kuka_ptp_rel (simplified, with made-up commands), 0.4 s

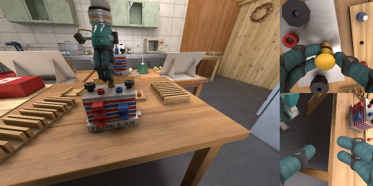R joints 33 50 20 125 -61 110 -173, 297 -223 281, -10 73 -68, 55 61 57, 30, tips 0 -24 145, 12 23 147, -12 23 146. L joints 119 79 -117 113 -74 64 74, 423 286 162, 0 0 -100, 90 43 0, 18, tips 0 18 145, 12 -16 146, -12 -18 146. Torso joints 475. Base. Head 28 27. Camera 190 43 257, 79 42 -45, 47 -88 0

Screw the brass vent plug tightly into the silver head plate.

R: PTP_REL {A1 0.51, A2 0.38, A3 0.44, A4 0.36, A5 0.54, A6 -0.15, A7 0.49}
R: GRIP(30.0)
L: PTP_REL {A1 -0.78, A2 1.11, A3 2.29, A4 0.85, A5 -0.92, A6 1.25, A7 -40.84}
L: GRIP(2.4)
L: SET_thumb({thumb_x 0.0, thumb_y -8.3, thumb_z -6.5})
L: SET_index({index_x 0.0, index_y 6.6, index_z -3.6})
L: SET_middle({middle_x 0.0, middle_y 6.2, middle_z -3.6})
SET_torso({t1 -2.2})
